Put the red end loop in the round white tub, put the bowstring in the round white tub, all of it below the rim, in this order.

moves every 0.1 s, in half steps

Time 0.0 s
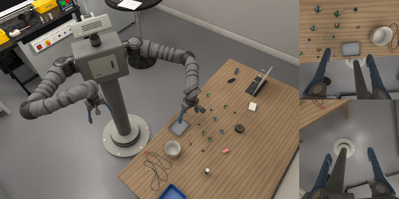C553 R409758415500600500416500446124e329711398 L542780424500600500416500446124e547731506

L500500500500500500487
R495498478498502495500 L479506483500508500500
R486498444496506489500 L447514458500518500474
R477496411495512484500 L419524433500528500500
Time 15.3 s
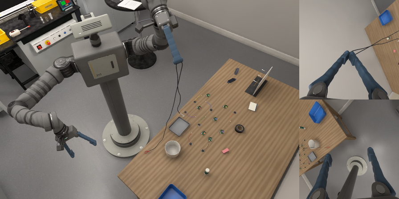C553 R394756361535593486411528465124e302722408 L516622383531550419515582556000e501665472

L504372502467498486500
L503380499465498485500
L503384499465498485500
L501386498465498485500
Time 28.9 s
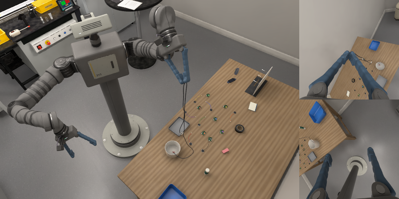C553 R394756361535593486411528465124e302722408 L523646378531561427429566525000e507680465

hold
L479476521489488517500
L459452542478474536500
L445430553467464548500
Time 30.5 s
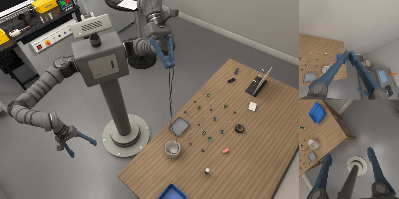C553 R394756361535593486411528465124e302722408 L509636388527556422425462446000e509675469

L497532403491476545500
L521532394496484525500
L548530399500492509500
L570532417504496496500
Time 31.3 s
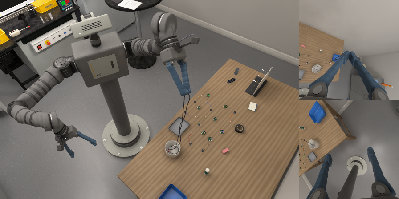C553 R394756361535593486411528465124e302722408 L524648365528563427438454436000e497671465

L592542557514502480500
L560544572514502485500
L525546580514504489500e582568519
L486548582515506492500e573566519
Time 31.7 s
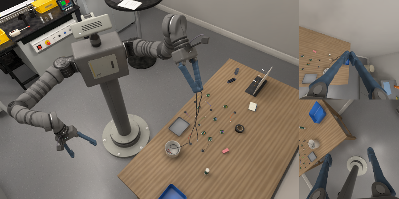C553 R394756361535593486411528465124e302722408 L536654374533565431433465435000e510680467

L463548580513508495500
L463536560
L476520535507504499500
hold
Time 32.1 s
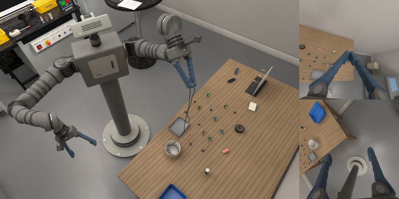C553 R394756361535593486411528465124e302722408 L531660384533567433430469435000e519688470

hold
hold
L500500500502500501500
hold
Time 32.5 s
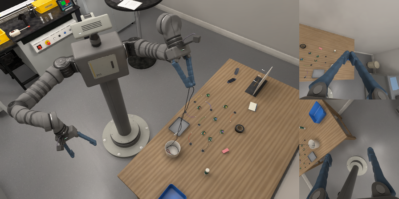C553 R394756361535593486411528465124e302722408 L531661385532568434430470435000e519688470

hold
hold
hold
hold
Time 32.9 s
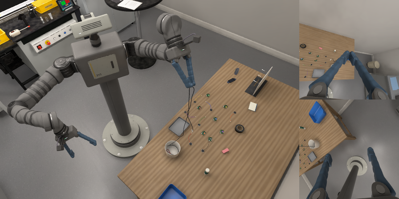C553 R394756361535593486411528465124e302722408 L531661385532568434430470435000e518688470

hold
hold
hold
hold
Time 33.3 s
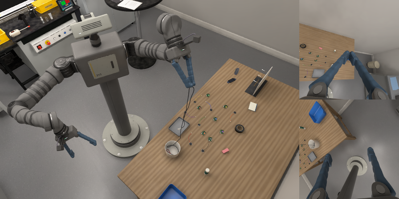C553 R394756361535593486411528465124e302722408 L531661385532568434430470435000e518688470

hold
hold
hold
hold
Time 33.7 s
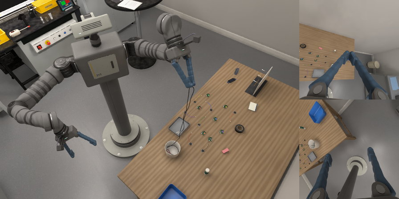C553 R394756361535593486411528465124e302722408 L531661385532568434430470435000e518688470

hold
hold
hold
hold
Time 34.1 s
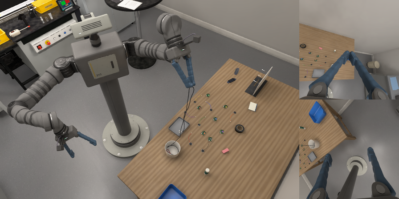C553 R394756361535593486411528465124e302722408 L531661385532568434430470435000e518688470

hold
hold
hold
hold
